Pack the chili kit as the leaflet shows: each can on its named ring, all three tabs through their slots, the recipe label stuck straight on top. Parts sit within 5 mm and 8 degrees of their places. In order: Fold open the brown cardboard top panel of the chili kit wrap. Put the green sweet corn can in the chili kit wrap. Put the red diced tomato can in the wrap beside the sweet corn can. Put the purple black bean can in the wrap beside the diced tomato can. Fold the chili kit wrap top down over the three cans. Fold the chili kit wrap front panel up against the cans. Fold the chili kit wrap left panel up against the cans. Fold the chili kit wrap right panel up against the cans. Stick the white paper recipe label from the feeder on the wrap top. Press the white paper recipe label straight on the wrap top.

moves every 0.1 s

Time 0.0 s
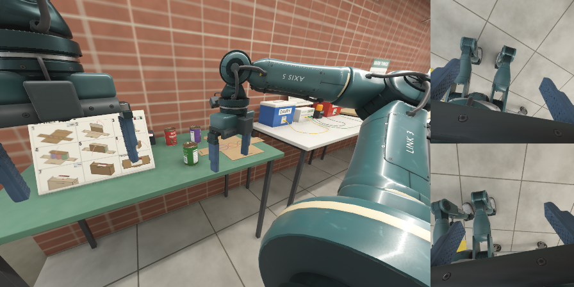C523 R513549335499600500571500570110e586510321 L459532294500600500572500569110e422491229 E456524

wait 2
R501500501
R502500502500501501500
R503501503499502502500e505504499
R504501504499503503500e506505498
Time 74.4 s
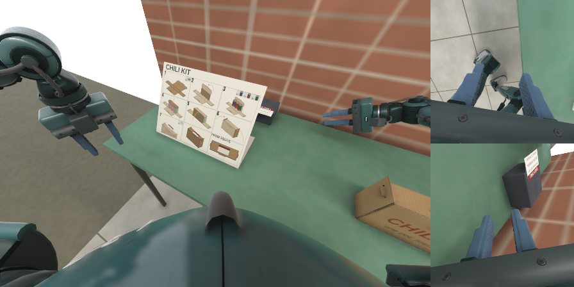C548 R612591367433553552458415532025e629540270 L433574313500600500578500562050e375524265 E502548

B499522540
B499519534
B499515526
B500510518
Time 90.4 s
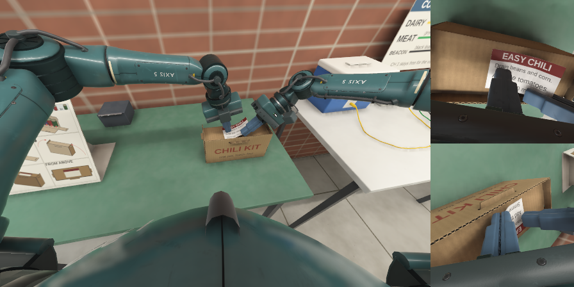C548 R527588343430571489430429490001e609527293 L515589346524596512595474514000e432525313 E502548

hold
R498498499498499506500 L495494500
R499494500497499513500 L490488499
R499493500497500516500 L489487498
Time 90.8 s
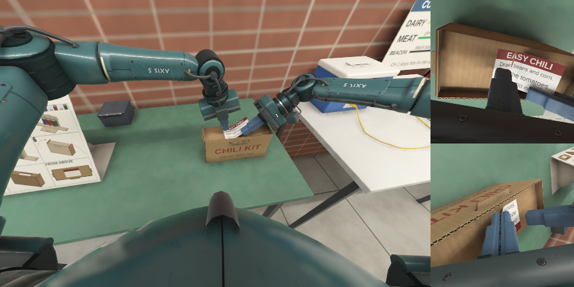C548 R527586343423562486439422491000e611531293 L513586346524596513595474514000e430524312 E502548

R498492500498500515500 L491489498
R499495500498500509500 L495493499
L497497500
hold
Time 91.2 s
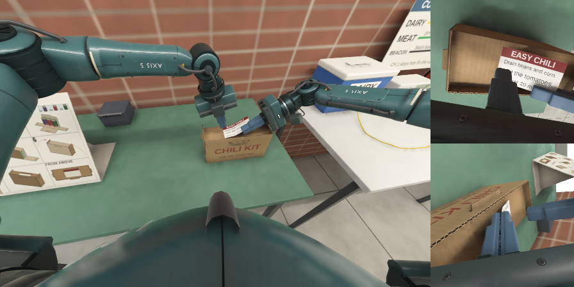C548 R527584343416553485448415493000e612536291 L510583345524596512595474514000e427522311 E502548

hold
hold
hold
L501501500
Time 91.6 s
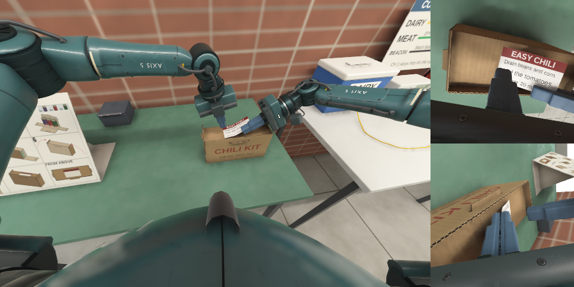C548 R527584343416553485448415493000e612536291 L510584345524596512595474514000e427522311 E502548

hold
hold
hold
R499498499500500501500
R497496499500500504500
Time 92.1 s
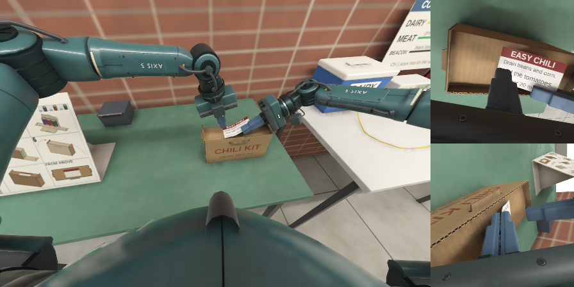C548 R527584343416553485448415493000e612536291 L511584345524596512595474514000e428522311 E502548

R496494499500500506500
R497494500499500506500
R497493500499500506500
R497494500499500505500
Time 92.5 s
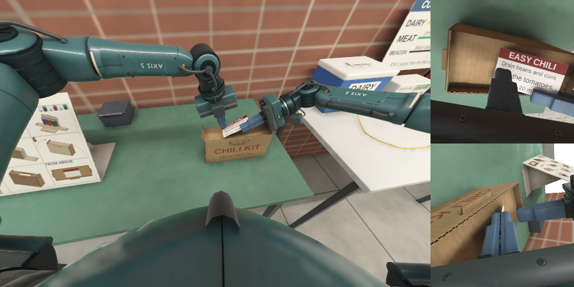C548 R525582343412545485455411493000e613538291 L511584345524596512595474514000e428522311 E502548

hold
R500499500500500501500
hold
hold
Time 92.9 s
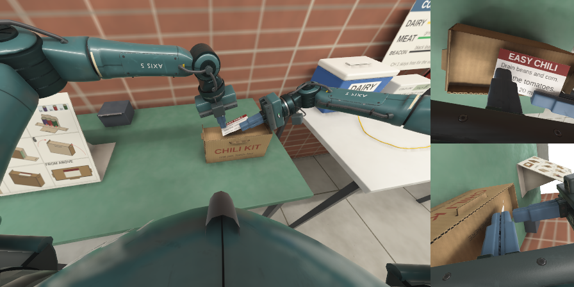C548 R525581343411543485458410493000e613539291 L511584345524596512595474514000e427522311 E502548

R499506498500500497500 L503503500
R499511498501501493500 L506506500
R501511499502500491500 L507507501
R503508500502500491500e497487503 L506506501e504502501
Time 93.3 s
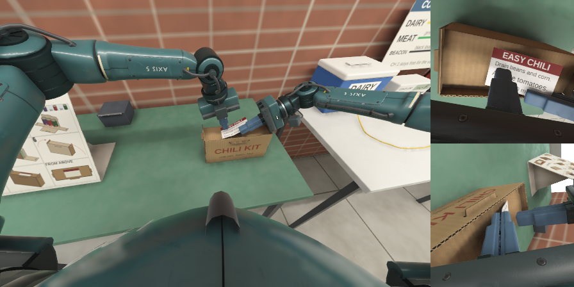C548 R525584342415551486449414492000e613537291 L513586346524596512595474515000e429523312 E502548

R502504500 L504504500e505498501
R501501500500500498500 L501502500
hold
hold
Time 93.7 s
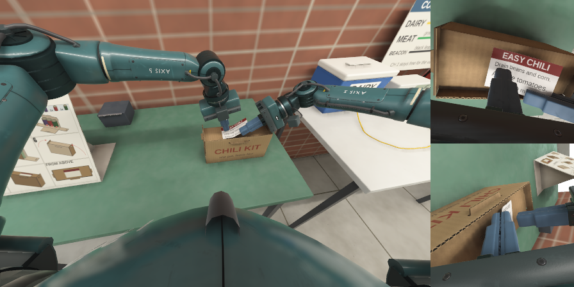C548 R525585342417554486446416492000e612535292 L514587346524596512595474514000e430523312 E502548

R501503501501500493500 L501503500
R502506502503500487500 L503506500501501501500
R502507502503500486500 L504507500
R503507501502500487500 L503507501500500500500
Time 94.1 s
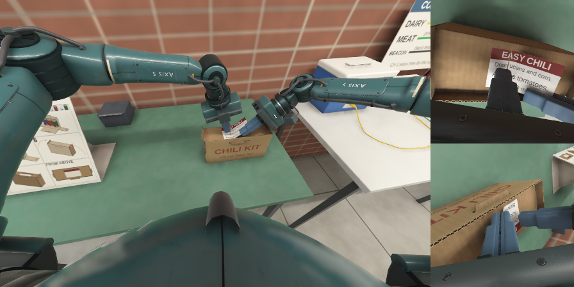C548 R526588343427567488434426490000e610530293 L515589346524596513596475513000e432524312 E502548

R502505501501500492500 L502507501
L501506500
L501505500
L500505500
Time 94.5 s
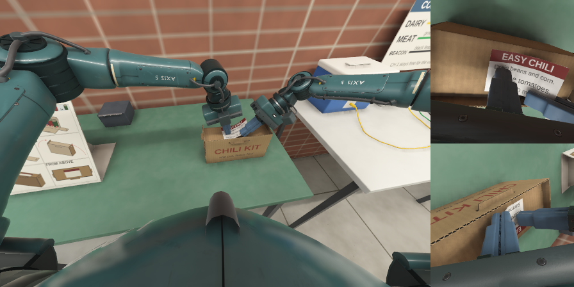C548 R526588343430571488430429489001e609527294 L515592346524596513596474514000e432525313 E502548

hold
hold
R500501500500500500510 L499503500
R500501500500500500508
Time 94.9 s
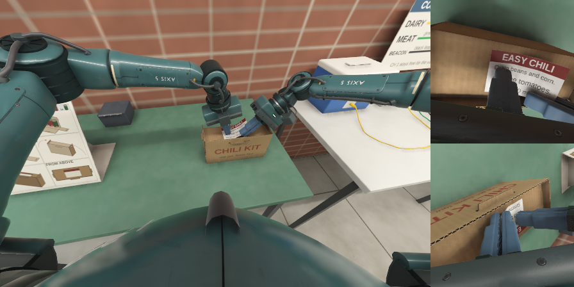C548 R526588343430570488430429489007e609527294 L515592346524596513596474514000e432526313 E502548

R500501500 L499504500
R501498500
R509491502
R518482503
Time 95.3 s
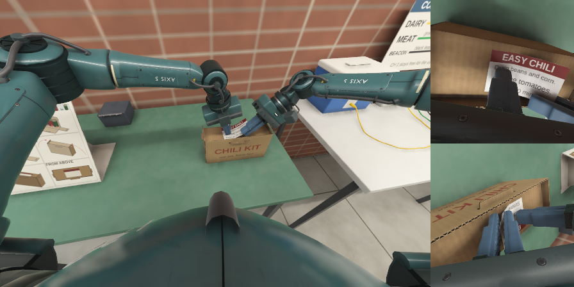C548 R529586343430571488430429489007e609527293 L515592346524596513596474514000e432526313 E502548

R524478505
R527481506
R536491509
R544503511499500499500
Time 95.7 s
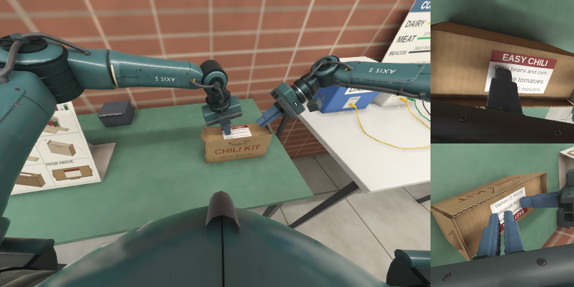C548 R543580346430571489430429489007e614525289 L515592346524596513596474514000e432526313 E502548

R548514512
R545520511e505512497
R534530508e501515502
R520537504e499515503
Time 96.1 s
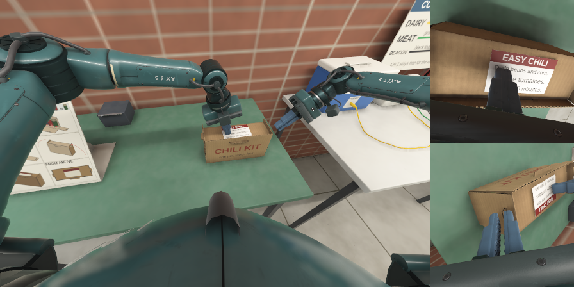C548 R559590350430571488430429490007e616530287 L515592346524596513596474514000e432526313 E502548

R502533500500500500500
R490525498 L501503501
R484518498 L510503502
R485515498500500500500 L521503503
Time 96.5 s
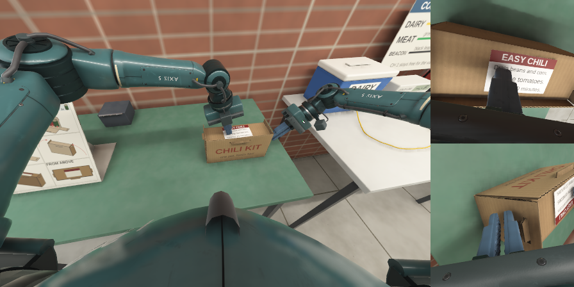C548 R556600350431571488430430489007e615536289 L517592347524596513596475514000e434526313 E502548

R491509499 L529504504
L531504504
L529504505
L530504505
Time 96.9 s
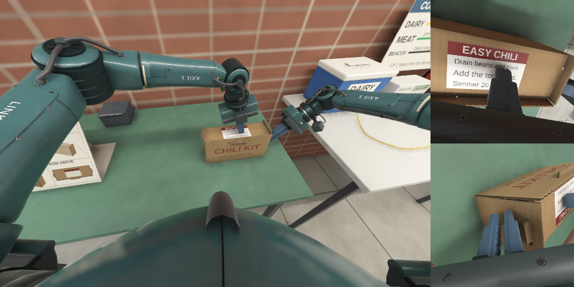C548 R555601350430571489430429489007e615536290 L529592348523597512596476514000e445527315 E502548

L529504505
R498504500 L525501505501500499540
R508497501 L513489502501500499540
R519488503499500500540 L498473499500500499540
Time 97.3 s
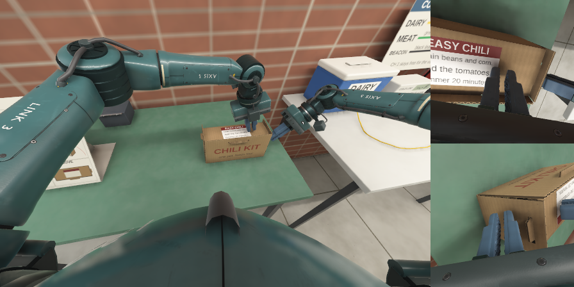C548 R557600349430571488430429490007e615536289 L536589348523596512596475514013e454528313 E502548

R523472504500500500540 L481463492500500499540
R521462504500500499540 L471461485500500499540
R513457503500500499500 L467463482500500500533
R508456502 L467464482500500500500e464474490
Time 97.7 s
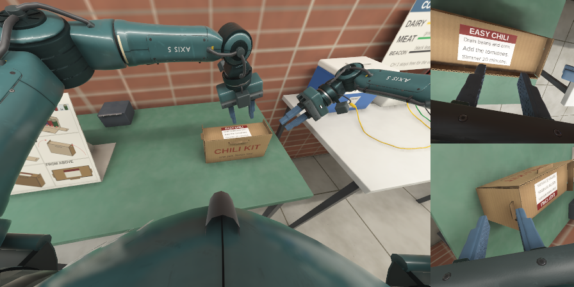C548 R565584351430571488430429490042e617531286 L524573342524596513596474514049e441518312 E502548

R504463500e501482496 L472469485e470480490
R503472500 L478476489
R501486501 L488488494
R500496501 L496497498
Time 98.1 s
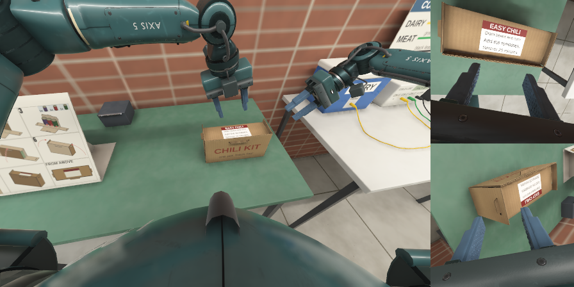C548 R566574351430571488430429489050e618525285 L517564338524596513596474514060e431512309 E502548

hold
hold
hold
hold
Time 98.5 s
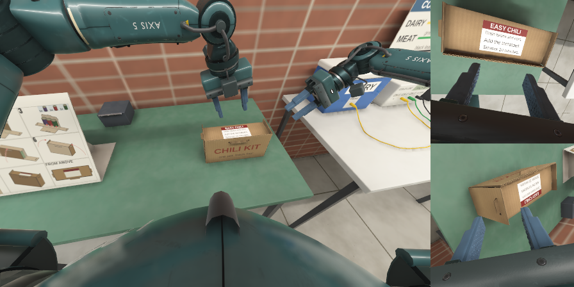C548 R566573351430571488430429489050e617525285 L516564338524596513596474514060e431512309 E502548

hold
hold
hold
